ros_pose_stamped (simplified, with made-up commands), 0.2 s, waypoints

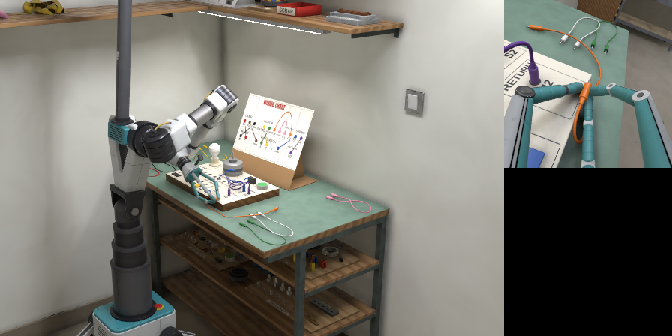R 334 -140 863, 10 -87 -47, -98 -1 -20, 8, tips 0 -14 199, 4 6 199, -8 5 198. Base. Camera -1127 -2284 1935, 57 74 -34, 79 -61 0
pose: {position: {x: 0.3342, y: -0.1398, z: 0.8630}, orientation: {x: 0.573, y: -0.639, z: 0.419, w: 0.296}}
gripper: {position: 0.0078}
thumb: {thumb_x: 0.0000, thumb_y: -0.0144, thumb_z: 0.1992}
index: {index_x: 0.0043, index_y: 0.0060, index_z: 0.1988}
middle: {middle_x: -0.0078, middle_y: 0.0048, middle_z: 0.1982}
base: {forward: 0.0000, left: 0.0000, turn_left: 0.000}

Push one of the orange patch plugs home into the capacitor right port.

pose: {position: {x: 0.3365, y: -0.1392, z: 0.8810}, orientation: {x: 0.586, y: -0.655, z: 0.391, w: 0.274}}
gripper: {position: 0.0000}
thumb: {thumb_x: 0.0000, thumb_y: -0.0044, thumb_z: 0.1963}
index: {index_x: -0.0057, index_y: -0.0020, index_z: 0.1948}
middle: {middle_x: 0.0002, middle_y: -0.0002, middle_z: 0.1952}
